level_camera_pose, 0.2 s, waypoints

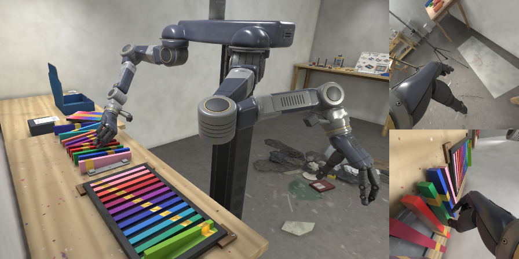R -378 453 904, -58 67 -46, 63 0 -78, 8, tips 14 31 124, 15 63 125, 6 44 74, -10 40 66, -21 39 59. L 391 372 535, -6 100 1, -60 -4 80, 96, tips 15 12 123, 21 -106 124, 4 -106 125, -13 -107 122, -28 -104 102. Base. Camera 1371, 1 38 92, 100 -3 0
R405613476442567454563500422008t500500500i500500500m500500500r500500500l500500500 L598593384494600501440496580096t500500500i500500500m500500500r500500500l500500500 B500500500

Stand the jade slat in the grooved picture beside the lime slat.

R405618476443568454563500422007i500501500 L598593384495600501441496580096
